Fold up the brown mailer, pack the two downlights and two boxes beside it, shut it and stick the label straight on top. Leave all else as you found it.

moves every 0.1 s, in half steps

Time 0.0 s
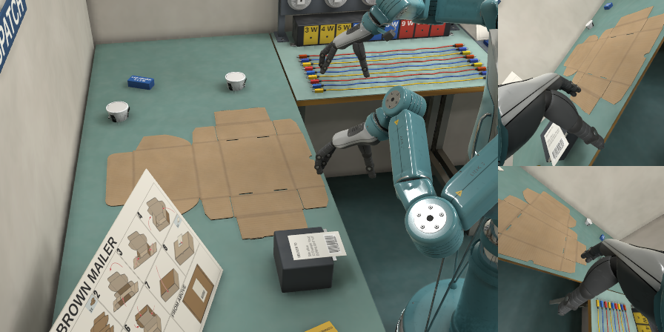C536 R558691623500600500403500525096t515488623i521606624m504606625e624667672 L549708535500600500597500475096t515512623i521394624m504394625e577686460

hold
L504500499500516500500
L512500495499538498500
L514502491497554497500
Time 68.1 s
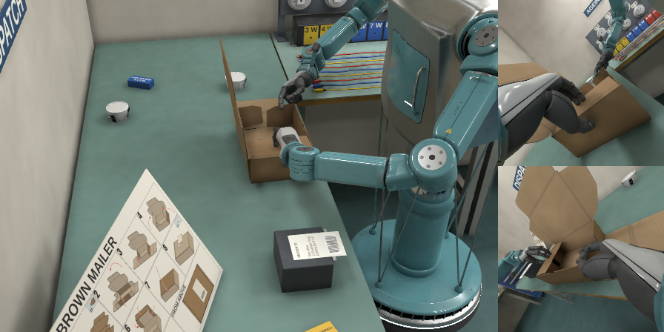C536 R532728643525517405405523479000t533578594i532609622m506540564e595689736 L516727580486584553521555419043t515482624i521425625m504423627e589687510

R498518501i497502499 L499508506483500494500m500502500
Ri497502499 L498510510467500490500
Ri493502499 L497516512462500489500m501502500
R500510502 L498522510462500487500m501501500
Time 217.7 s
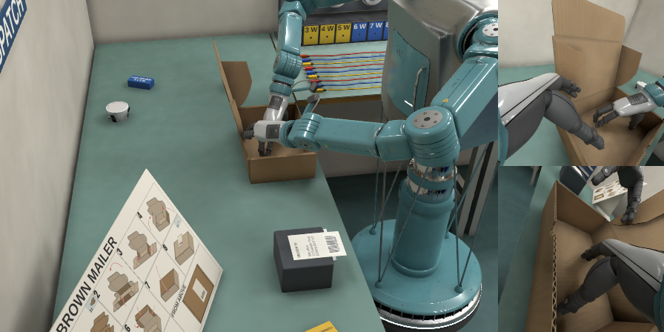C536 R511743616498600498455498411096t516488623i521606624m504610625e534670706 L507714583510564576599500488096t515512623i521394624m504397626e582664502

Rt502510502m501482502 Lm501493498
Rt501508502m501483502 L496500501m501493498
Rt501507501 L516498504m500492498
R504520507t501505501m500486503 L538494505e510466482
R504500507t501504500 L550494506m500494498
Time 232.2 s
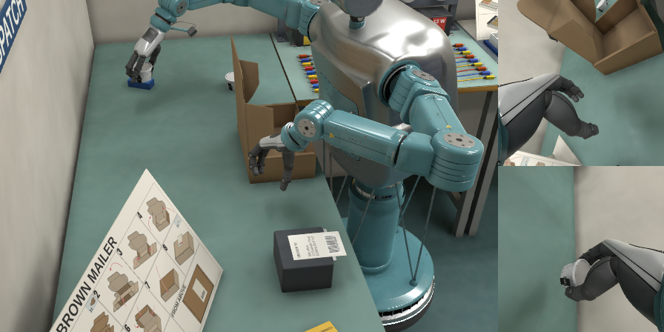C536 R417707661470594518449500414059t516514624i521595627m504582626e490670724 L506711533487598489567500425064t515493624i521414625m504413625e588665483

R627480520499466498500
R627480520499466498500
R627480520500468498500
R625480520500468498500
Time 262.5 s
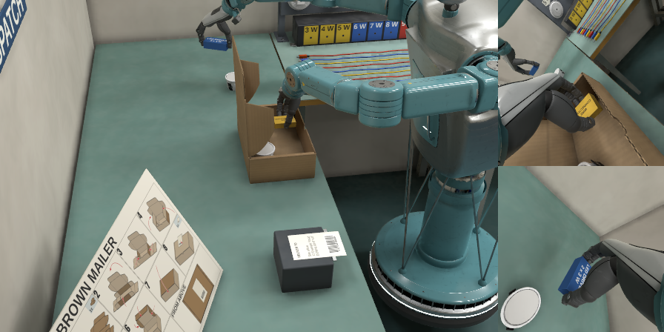C536 R467711715505598517405500531075t515501624i521591625m504592625e555673726 L519731625482598498513500401036t516479624i521429626m505428625e565669542

L500556500e499526504
L500538500e499520504
L500526500e500514502
L500516500e500508502
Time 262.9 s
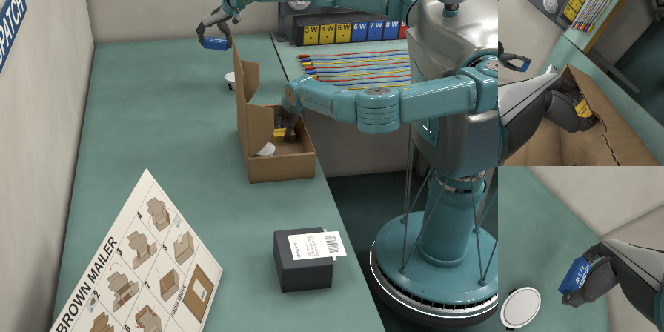C536 R467711715505598517405500531075t515501624i521591625m504592625e555673726 L519741625483598498513500401036t516479624i521429626m505428625e565674543

L500508500
L500506500
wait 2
Lt500491498i500506498m500503499
Lt500497500i500502500m500501500
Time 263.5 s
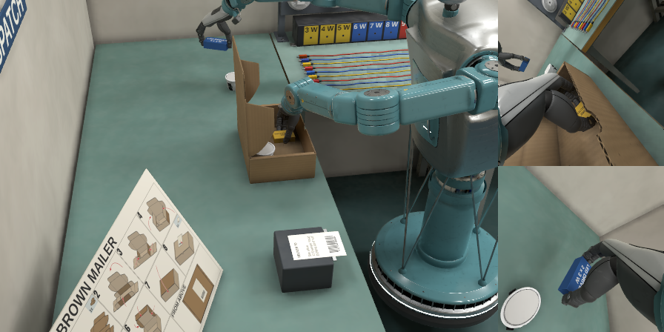C536 R467711715505598517405500531075t515501624i521591625m504592625e555673726 L519742625482598498513500401036t516480624i521429625m505428625e565674544

Lt500501500i500499500m500499500
Lt500501500i500498500m500498500
Lt500501500i500498500m500498500
Lt500502500i500497500m500497500
Lt500505500i500492500m500495500
Lt500506500i500490500m500494500
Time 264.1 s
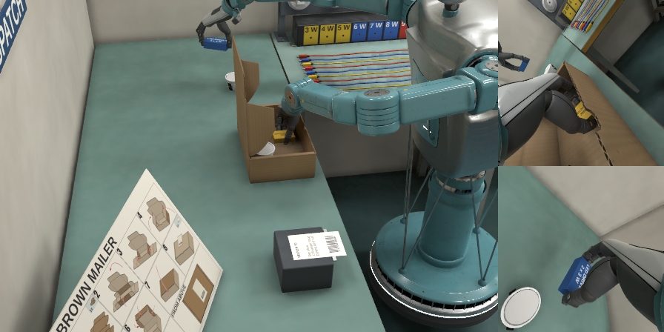C536 R467711715505598517405500531075t515501624i521591625m504592625e555673726 L519742625482598498513500401047t515485625i521423626m505423626e565674544

Lt500504500i500491500
Lt500501500i500494500m499498500
hold
hold
L500498500i501500500
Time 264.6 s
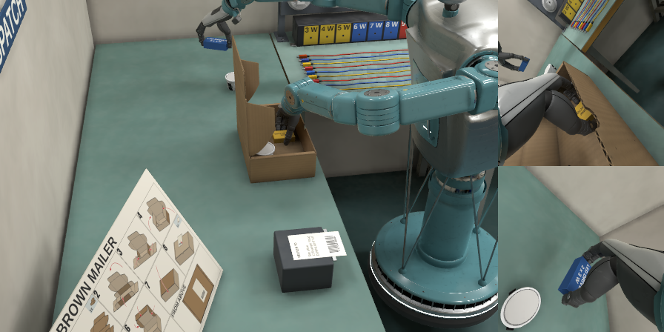C536 R467711715505598517405500531075t515501624i521591625m504592625e555673726 L519742625482598498513500401054t515487625i521416626m504420626e565674544

L500490500i501501500
L500476500i500502500
L500450500i500503500
Rt501511501i500492501 L500424500
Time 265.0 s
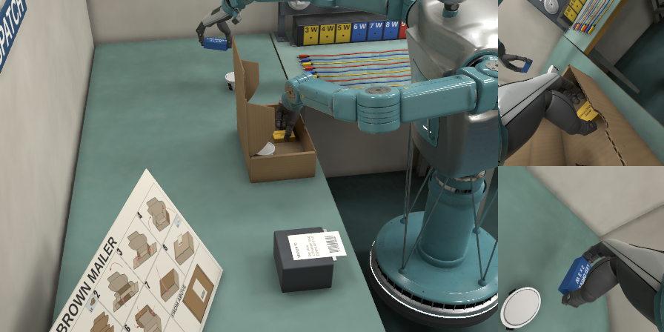C536 R467711715505598517405500531075t515501624i521591625m504592625e555673726 L519737625482598498513500401053t515487625i521418626m504420626e565672543

L500408500i500502500e503450497
L502402500e505446497
L500406500e507452498
L500420500e506464499
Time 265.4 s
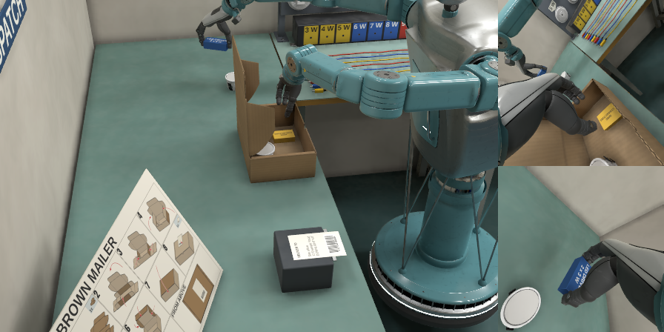C536 R467711715505598517405500531075t515501625i521591626m504592625e555673726 L519717625482598498513500401052t515487625i521419626m504420626e566661542

L500452500e504478501
hold
hold
hold
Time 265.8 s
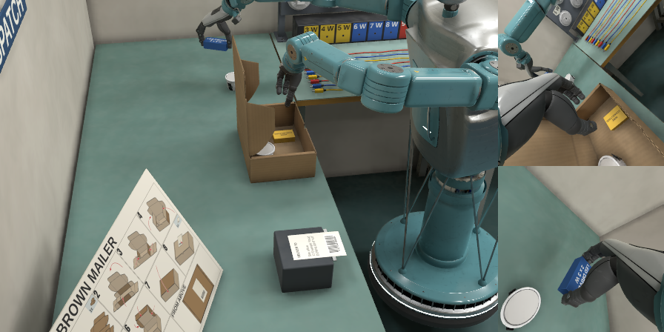C536 R467711715505598517405500531075t515501625i521591626m504592625e555673726 L519710625482598498513500401052t515487625i521420626m504420626e567658542

R518498478500476500500 L528500461
R535500457500452500500 L555502423
R545498449500444500500 L571500400e562492398
R543500449500442500500 L574502398e571498400
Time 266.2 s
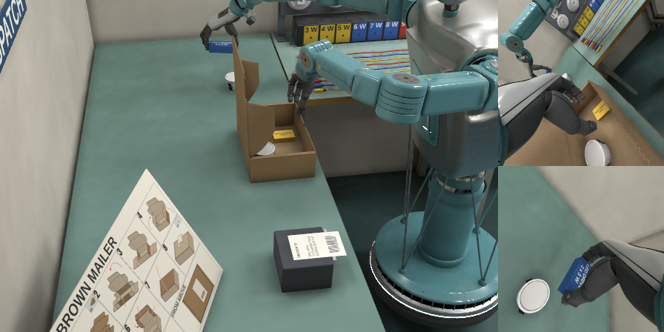C536 R472711708500598518400500504075t515501625i521591626m504592625e560674733 L528711611482598498513500401052t515487625i521420626m504420626e575658527

R541502448498442500500 L574504396e581506404
R543500449499442498500 L574502396e589512410
R543500449500442498500 L572502404e593512421
R543500451500442500500 L563502416
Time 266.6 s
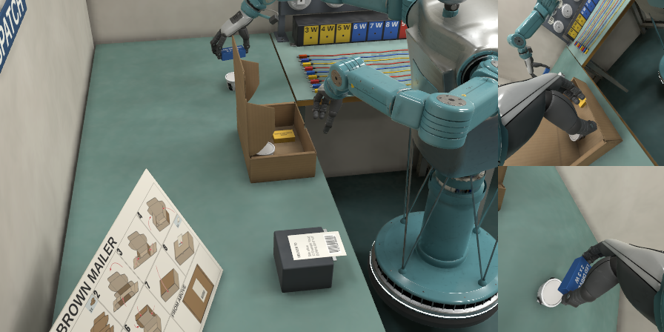C536 R481711697493598517408500462075t515501625i521591626m504592625e565675739 L544711590482598498513501401052t515487625i521420626m504420626e593660508

R540502452498444500500 L537502449
R541500450499444498500 L512500482
R541500450500442498500 L500502498
R540500452500442500500
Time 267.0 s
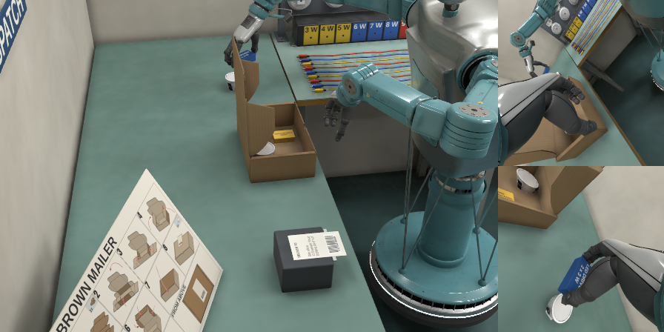C536 R490712686487598513432500427075t515501625i521591626m504592625e567677741 L548711584482598498513500401052t515487625i521420626m504420626e600661503

R541500450498442500500
R541502450499442498500e492502492
R541500450500444500500 L500500500
R538498452500444500500
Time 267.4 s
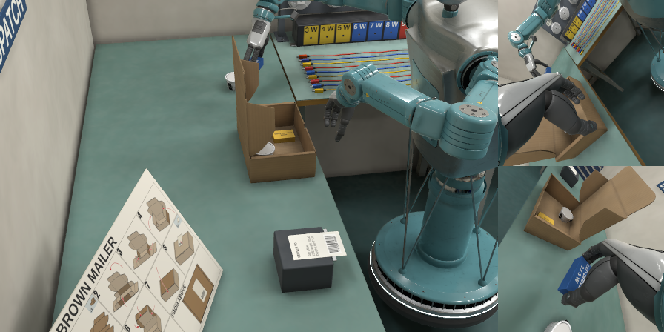C536 R498712675483598506468500405075t515501625i521591626m504592625e566678740 L548711583482598498513500401052t515487625i521420626m504420626e600661503

R539500450500442498500
R537502447500444500500
R541502434500456500500
R541500421500470500500
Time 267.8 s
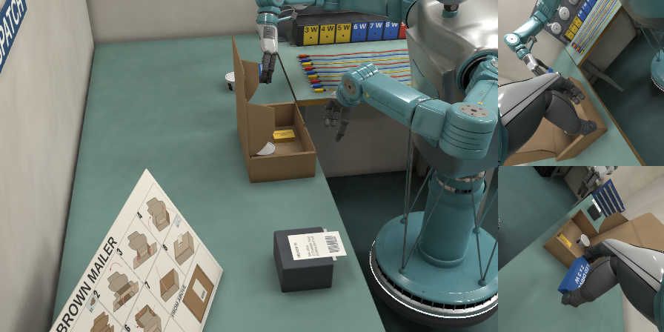C536 R507712662482598499507500400075t515501625i521591626m504592625e561680734 L549711583482598498513500401052t515487625i521420626m504420626e600661503

R541500405500484500500e471498458
R538502394e469494449
R533502387e465494438
R529500386e463496430
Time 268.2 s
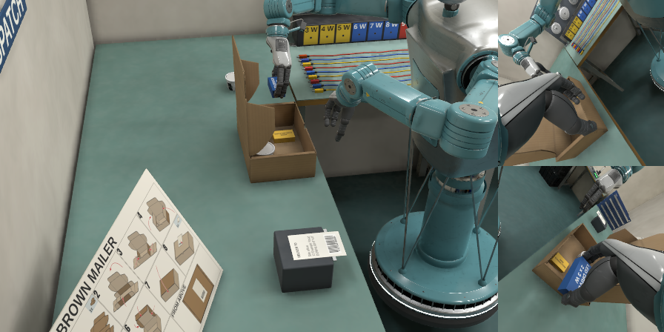C536 R515712640483598498514501401075t515501625i521591626m504592625e554679723 L549711583482598498513500401052t515487625i521420626m504420626e600661503

R527500385498500500500e465496422
R526500385e471494417
R527498385
R527504389
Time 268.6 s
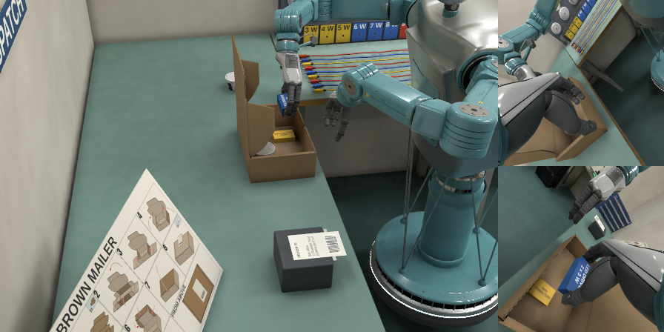C536 R520712615483599498514500401075t515501625i521591626m504592625e547678705 L549711583482598498513500401052t515487625i521420626m504420626e600661503

R523518405
R517530430
R509522463
R503508488
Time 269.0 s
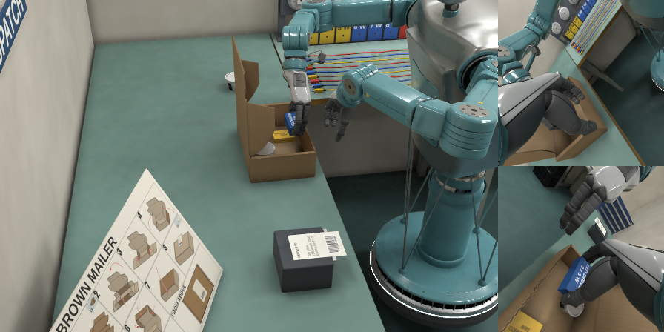C536 R524717600483599498514500401075t515501625i521591626m504592625e546680692 L549711583482598498513500401052t515487625i521420626m504420626e600661503

hold
hold
hold
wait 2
R500498502
